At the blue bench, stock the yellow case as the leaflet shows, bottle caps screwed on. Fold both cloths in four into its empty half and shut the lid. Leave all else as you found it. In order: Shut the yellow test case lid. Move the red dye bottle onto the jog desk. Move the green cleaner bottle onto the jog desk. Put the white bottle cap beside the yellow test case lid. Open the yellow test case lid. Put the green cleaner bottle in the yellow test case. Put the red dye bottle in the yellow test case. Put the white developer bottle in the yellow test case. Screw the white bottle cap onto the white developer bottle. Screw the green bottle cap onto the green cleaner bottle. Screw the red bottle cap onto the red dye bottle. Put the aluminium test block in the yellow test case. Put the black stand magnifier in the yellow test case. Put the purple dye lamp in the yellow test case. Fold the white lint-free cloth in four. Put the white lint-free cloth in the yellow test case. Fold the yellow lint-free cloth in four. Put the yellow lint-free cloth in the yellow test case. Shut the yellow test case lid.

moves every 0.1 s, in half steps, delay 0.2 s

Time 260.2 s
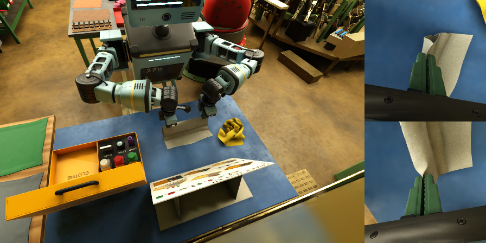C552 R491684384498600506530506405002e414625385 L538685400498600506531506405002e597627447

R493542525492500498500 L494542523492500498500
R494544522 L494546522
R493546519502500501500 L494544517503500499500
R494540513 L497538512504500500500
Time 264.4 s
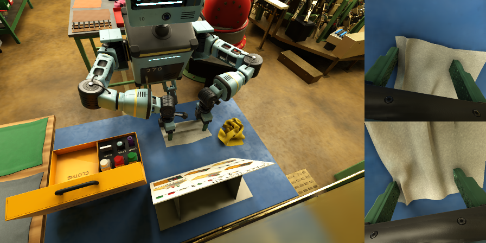C552 R491702384500600500531500405085e415633384 L538703400500600500531500405080e597635446

R502504492 L503504495
R503506493500500500508 L503506495502500501506
R503506493 L503506495
R503506493500500500507 L503504495500500500505
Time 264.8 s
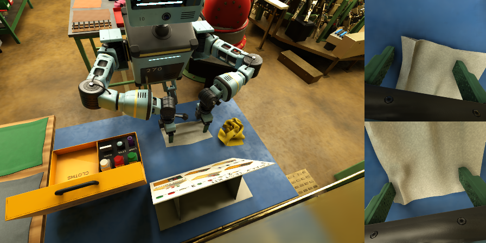C552 R492702382500600500531500405101e416633384 L538703398500600500531500405092e597635446

R502504492 L503504495
R501504494 L503504495
hold
L500506500
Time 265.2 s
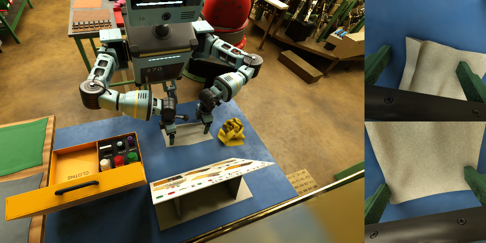C552 R492702381500600500531500405108e416633384 L539703397500600499531499405096e597635446

R500506500
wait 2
L500500500
L501496498504500502494
L503492495
L502488490501500498479
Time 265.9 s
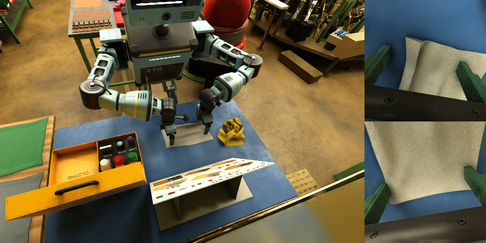C552 R492702381500600500531500405108e416634384 L539703397500600499531499405097e597635446

L503490488
L504494486500500500489
L504502486
L503508488
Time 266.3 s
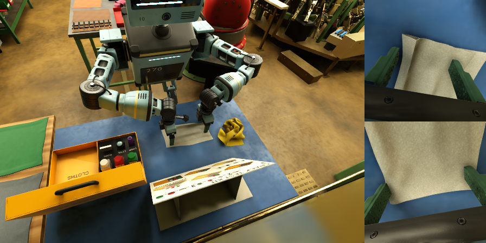C552 R492702381500600500531500405108e416633384 L539701395501600500531500405067e596634445

L502510492
L502510496
hold
hold
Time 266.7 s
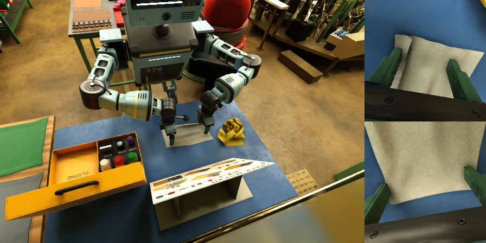C552 R492702381500600500531500405108e416633384 L540702393500600500531500405066e595636444

hold
L500502500
L500506500
L501508498
L501508498
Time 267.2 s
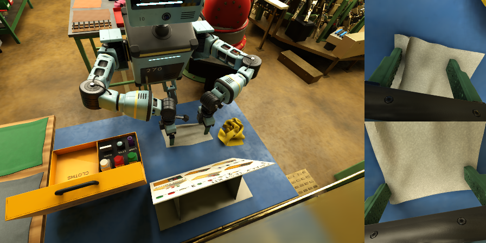C552 R492702381500600500531500405108e416633384 L540703393500600500531500405066e595636444

L500510500
hold
L500508500
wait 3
L501504498500500500503
L502502496
L503502495500500500508
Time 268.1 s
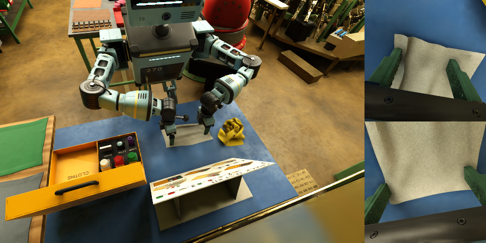C552 R492702381500600500531500405108e416634384 L540703393500600500531500405066e595636444

L503504495
L502506496502500501504
L502506496
L503506495500500500505
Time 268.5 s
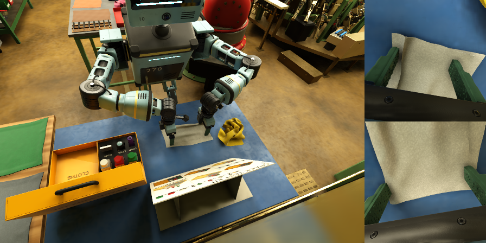C552 R492702381500600500531500405108e416634384 L540703392500600500531500405077e595636444

L503508495
L503508495500500500505
L503508495
L503508495502500501504
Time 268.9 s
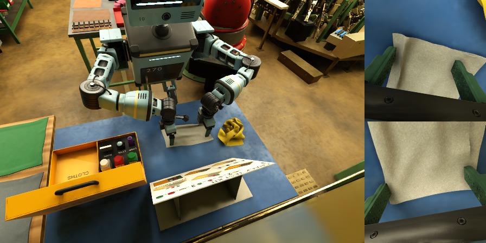C552 R492702381500600500531500405108e416634384 L541703391500600500531500405087e595636444

L503508495
L502508496
hold
hold
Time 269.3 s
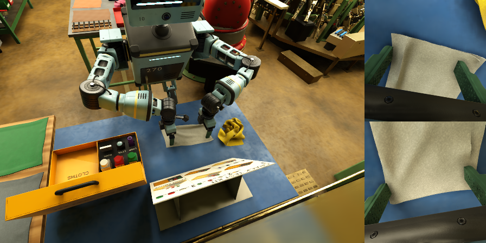C552 R492702381500600500531500405108e416634384 L541703390500600500531500405090e595636444

hold
R500482500500498500500 L503496499
R503460499500494500496 L504484500
R512454499498484499500 L505470503
R517462501498474499496 L506462505500500500496
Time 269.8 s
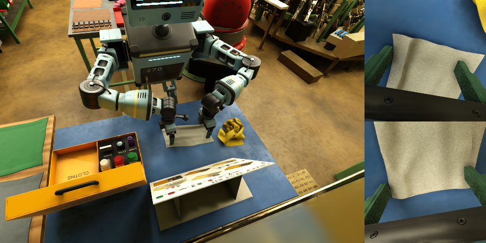C552 R492698380500600501533501405104e416631384 L542701390500600500531500405091e595636444

R519474502500468500500 L515462507500498500500
R517482501500468500496 L521466507500494500491
R520484500500468500500 L526472510502492501500
R520484500500468500496 L530474512502492501494
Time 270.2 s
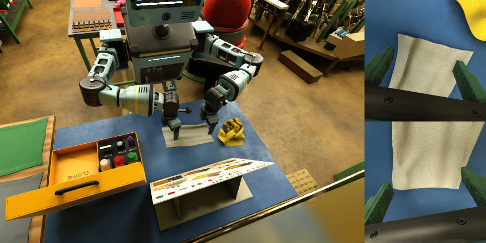C552 R496691381500600500553500415096e419629384 L544693392500600500533500406081e597632447

R519486502499468502500 L530474512500492500500
R519486502499468502496 L531476514500492500494
R520486500500468500500 L531476514500492500500e518484524
R520488500500468500497 L532476512500492500495e516484523
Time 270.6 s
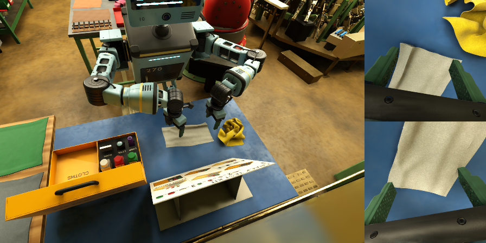C552 R500688381500600500572500431088e423628385 L551688394500600500539501408069e602630452

R519492502500468500500 L532476512501492498500e514484522
R520494500500468500497 L532476512501492498496e514488522
R519498502500468500500 L534480513500492500500
R519498502500470500497 L534482513500492500497
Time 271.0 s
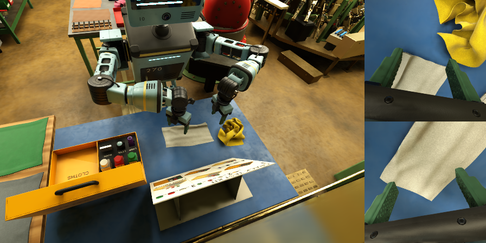C552 R505686381500600500588500453082e428627385 L559682397500600500545500411060e605627457

R522496501500468500500 L535482516500490500500
R522498501500468500500 L535484516500490500500
R522500501500468500500 L536486517500490500500
R522502501500468500495 L536488517500492500496
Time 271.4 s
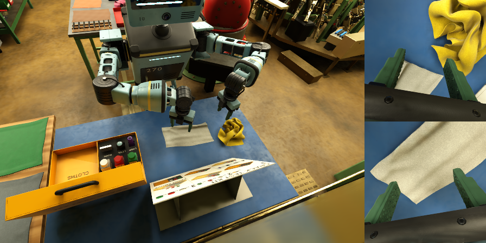C552 R509685382500600500596500473079e432628386 L566678400500600500551500414057e609626463

R521502503500468500500 L536488517500492500500
R521502503498468499500 L536488517500490500500
R520502500498470499500 L536488517500490500500
R520502500500470500496 L535490516502490501497e510494527
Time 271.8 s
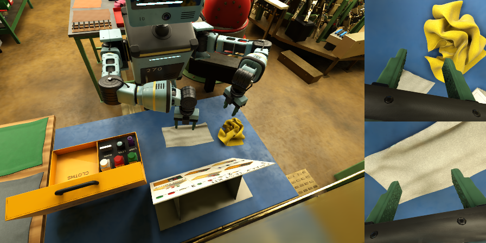C552 R514685382500600500600500498074e436629387 L574676404500600500557500418053e613626470

R517502501500474500500 L529492513502492501500
R513502501500482500500 L520494509500496500500
L511496505
R502502501500498500500
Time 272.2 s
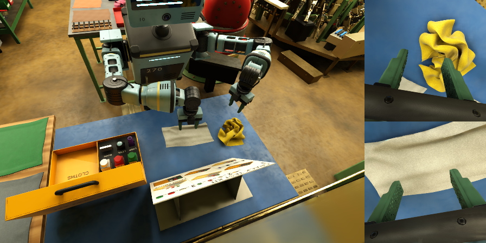C552 R518686382500600500598500517070e440630387 L581674407500600500561500421050e615626475

R500500500
hold
R498502499
R498516499499496502500
R499534497499492502500e500512500
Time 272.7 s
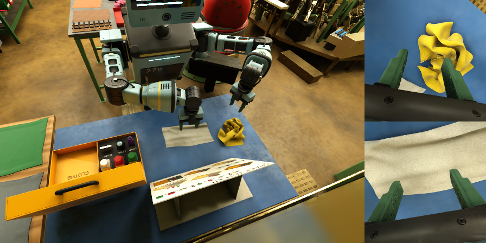C552 R518686382500600500598500518070e440630387 L581674407500600500561500421050e615626475

R500550496500490500500e503520499
R500556496500490500500
R499550497500494500500
R500536500
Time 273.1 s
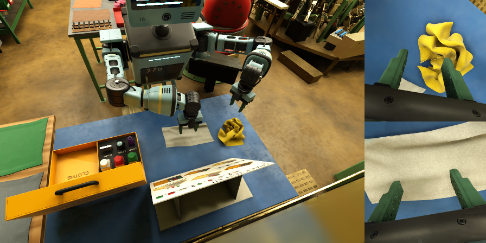C552 R517696382500600500597500525070e441634387 L581674407500600500561500421050e615626475

R500518500
hold
R500500500
hold
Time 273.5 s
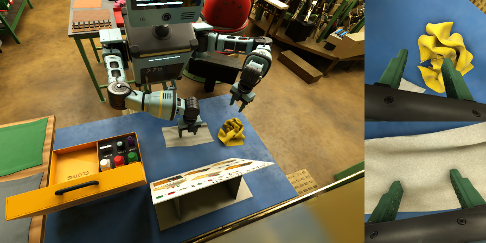C552 R517701381500600500597500525070e441637387 L581674407500600500561500421050e615626475

hold
R500504500
R500508500
R500510500
R500510500
R500512500
hold
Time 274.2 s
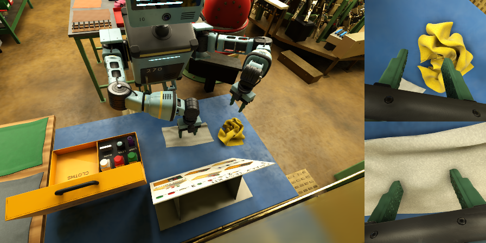C552 R517702381500600500597500525070e441638387 L581674407500600500561500421050e615626475

L501500498
hold
R500510500
R500510500500498500493
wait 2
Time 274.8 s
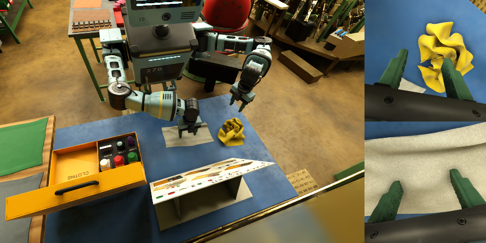C552 R517702381500600500597500525070e441638387 L581673407500600500561500421050e615626475

hold
R499510502500500500492
hold
hold
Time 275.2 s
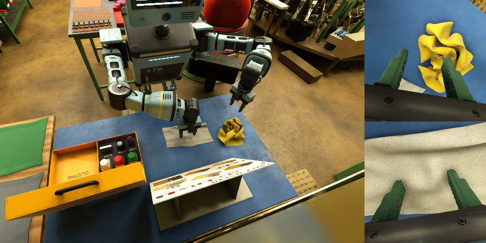C552 R518702382500600500597500526055e441638387 L581673407500600500561500421050e615625475

hold
R498510499500500500493
hold
hold
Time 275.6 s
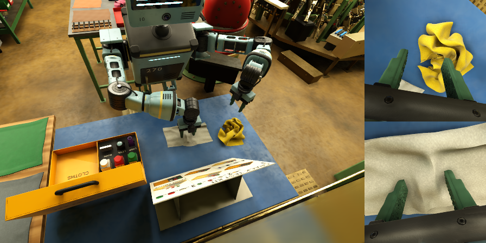C552 R517702382500600500597500526048e441638387 L581673407500600500561500421050e615625475

hold
R500510500502500501493
hold
R499510502500500500500
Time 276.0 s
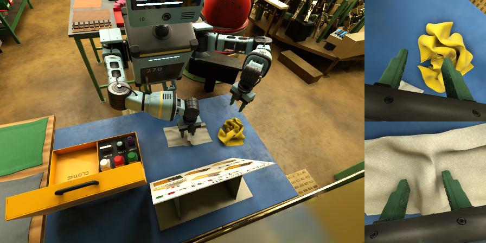C552 R517702381500600500597500526042e441638387 L581673407500600500561500421050e615625475

hold
R500510500500500500493
hold
hold
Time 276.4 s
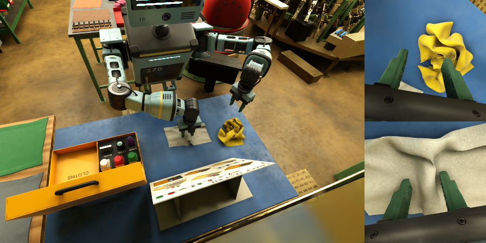C552 R518702381500600500597500526035e441638387 L581673407500600500561500421050e615625475

hold
R498510499500500500492
hold
hold
hold
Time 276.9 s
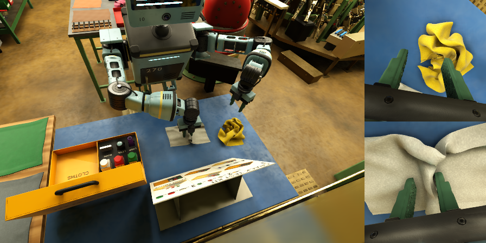C552 R517702381500600500597500526027e441638387 L581673407500600500561500421050e615625475

R499510502500500500493
hold
hold
hold
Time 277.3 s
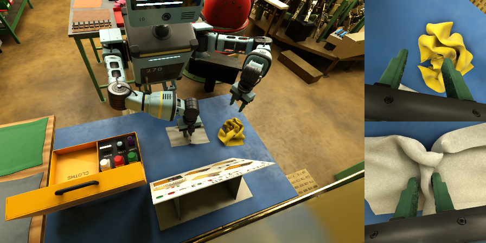C552 R517702381500600500597500525020e441638387 L581673407500600500561500421050e615625475

R500510500502500501493
hold
R498512499500500500494
hold
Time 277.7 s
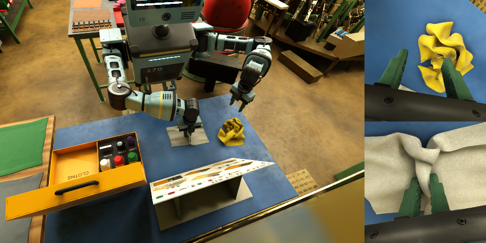C552 R518702381500600500597500525009e441638387 L581673407500600500561500421050e615625475

R500510500
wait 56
R498508499
hold
R500506500
hold
hold
hold
R500494500
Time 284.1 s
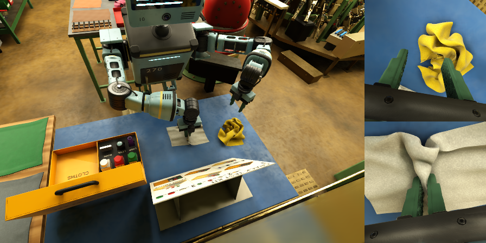C552 R517702381500600500597500525008e441638387 L581673407500600500561500421050e615625475

R500480500
R500464500500500500495
R499454502
R499450502
R500450500
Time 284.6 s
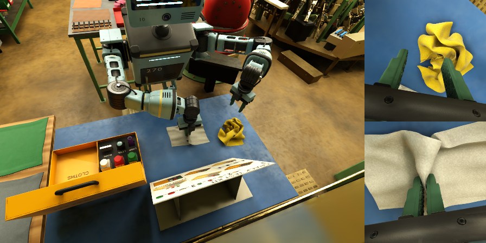C552 R517695382500600500597500526002e441634387 L581673407500600500561500421050e615625475

R500450500
R499452502
R499452502
R502452501
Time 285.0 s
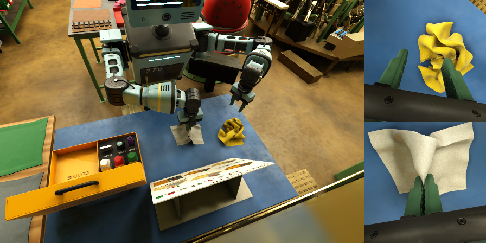C552 R517684382500600500597500526002e440629388 L581673407500600500561500421050e615625475

R502452501
R499454502
R499462502
R500474500
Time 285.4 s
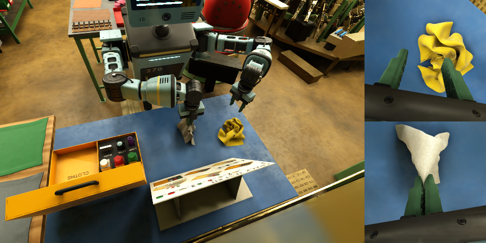C552 R517674382500600500597500526002e440623388 L581673407500600500561500421050e615625475

R500486500
hold
hold
hold
